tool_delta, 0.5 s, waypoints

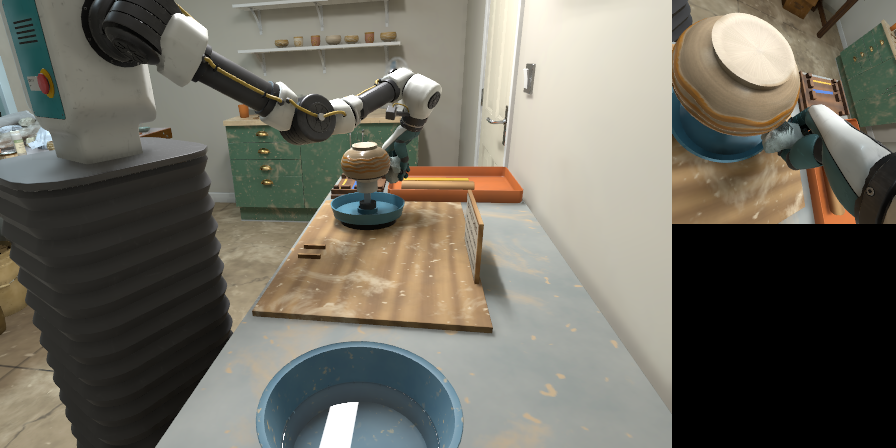R 158 298 1097, 17 98 -13, -65 21 73, 0, tips 16 46 121, 22 58 125, 4 56 125, -13 51 122, -28 54 109. Base. Camera 412, -2 36 93, 100 5 0

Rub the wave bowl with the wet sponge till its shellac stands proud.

R490529477499489489500t502521489i498483493m500492496 B500500500
